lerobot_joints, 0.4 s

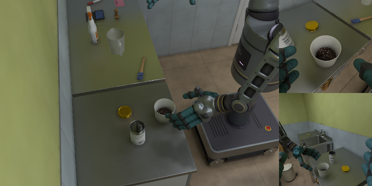R joints 41 21 11 126 72 71 -58, 600 -155 481, 43 90 -7, 90 -43 -10, 202, tips 0 -119 232, 37 116 235, 0 116 235, -37 116 235. L joints 27 39 -13 121 95 42 -80, 654 310 138, 59 -50 -63, -65 -76 0, 150, tips 0 91 232, 37 -88 235, 0 -88 235, -37 -88 235. Torso joints 273. Camera 999 1108 1321, -10 -62 -78, -98 20 -3
{"right_j1.pos": 40.8, "right_j2.pos": 21.3, "right_j3.pos": 10.5, "right_j4.pos": 125.6, "right_j5.pos": 72.2, "right_j6.pos": 70.7, "right_j7.pos": -57.6, "right_grip.pos": 100, "right_thumb_x.pos": 0.0, "right_thumb_y.pos": -119.0, "right_thumb_z.pos": 232.1, "right_index_x.pos": 36.8, "right_index_y.pos": 116.3, "right_index_z.pos": 234.7, "right_middle_x.pos": 0.0, "right_middle_y.pos": 116.3, "right_middle_z.pos": 234.7, "right_ring_x.pos": -36.8, "right_ring_y.pos": 116.3, "right_ring_z.pos": 234.7, "left_j1.pos": 27.4, "left_j2.pos": 38.8, "left_j3.pos": -12.6, "left_j4.pos": 121.2, "left_j5.pos": 95.0, "left_j6.pos": 41.6, "left_j7.pos": -79.9, "left_grip.pos": 74, "left_thumb_x.pos": 0.0, "left_thumb_y.pos": 90.6, "left_thumb_z.pos": 232.1, "left_index_x.pos": 36.8, "left_index_y.pos": -87.8, "left_index_z.pos": 234.8, "left_middle_x.pos": 0.0, "left_middle_y.pos": -87.8, "left_middle_z.pos": 234.8, "left_ring_x.pos": -36.8, "left_ring_y.pos": -87.8, "left_ring_z.pos": 234.8, "t1.pos": 273.0}

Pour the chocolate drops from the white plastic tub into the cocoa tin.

{"right_j1.pos": 40.8, "right_j2.pos": 21.3, "right_j3.pos": 10.5, "right_j4.pos": 125.6, "right_j5.pos": 72.2, "right_j6.pos": 70.7, "right_j7.pos": -57.6, "right_grip.pos": 100, "right_thumb_x.pos": 0.0, "right_thumb_y.pos": -119.0, "right_thumb_z.pos": 232.1, "right_index_x.pos": 36.8, "right_index_y.pos": 116.3, "right_index_z.pos": 234.7, "right_middle_x.pos": 0.0, "right_middle_y.pos": 116.3, "right_middle_z.pos": 234.7, "right_ring_x.pos": -36.8, "right_ring_y.pos": 116.3, "right_ring_z.pos": 234.7, "left_j1.pos": 26.4, "left_j2.pos": 45.8, "left_j3.pos": -10.4, "left_j4.pos": 116.5, "left_j5.pos": 100.1, "left_j6.pos": 40.9, "left_j7.pos": -83.0, "left_grip.pos": 69, "left_thumb_x.pos": 0.0, "left_thumb_y.pos": 85.6, "left_thumb_z.pos": 232.0, "left_index_x.pos": 36.9, "left_index_y.pos": -80.3, "left_index_z.pos": 234.7, "left_middle_x.pos": 0.0, "left_middle_y.pos": -80.3, "left_middle_z.pos": 234.7, "left_ring_x.pos": -36.9, "left_ring_y.pos": -80.3, "left_ring_z.pos": 234.7, "t1.pos": 272.9}
